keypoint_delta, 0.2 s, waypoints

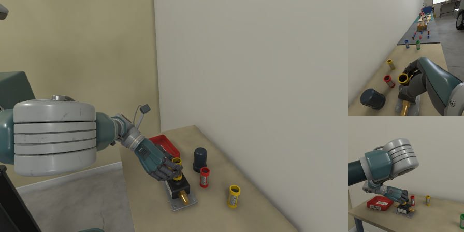R 2 414 446, 70 66 26, 34 0 -94, 29, tips 15 22 125, 21 65 126, 4 66 126, -13 64 122, -27 67 109. Base. Camera 535, -1 46 89, 100 1 0

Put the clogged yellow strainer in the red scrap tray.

R499499499506501486494501518t501515497i499490498m500497499r500495500l500494500 B500500500
